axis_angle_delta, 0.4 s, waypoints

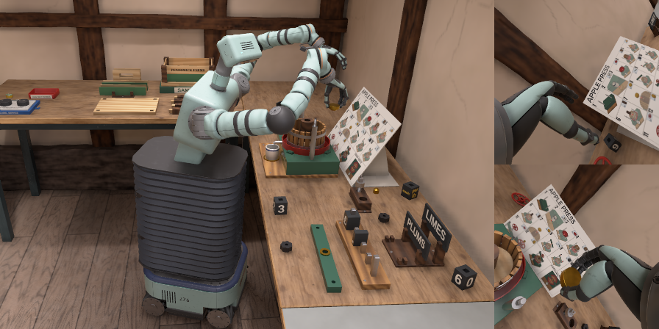R 556 -35 1089, 0 0 -100, 86 51 0, 35, tips 13 14 104, 18 61 106, 3 62 105. L 538 360 1111, 33 -9 -94, -91 24 -34, 71, tips 13 3 105, 18 -81 105, 3 -81 105. Base. Camera 561 -1702 1689, -17 87 -47, 98 21 3

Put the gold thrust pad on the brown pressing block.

right position: -8.3 10.7 -3.3; rotation: 0.63 0.63 0.46 0.3; gripper: 2.0; thumb: 0.1 1.6 -0.3; index: -0.1 -1.0 -0.3; middle: 0.0 -0.6 -0.2
left position: 0.0 0.0 0.0; gripper: 7.2; thumb: 0.1 0.0 0.0; index: 0.0 0.0 0.0; middle: 0.0 0.0 0.0
base: 0.0 0.0 0.0
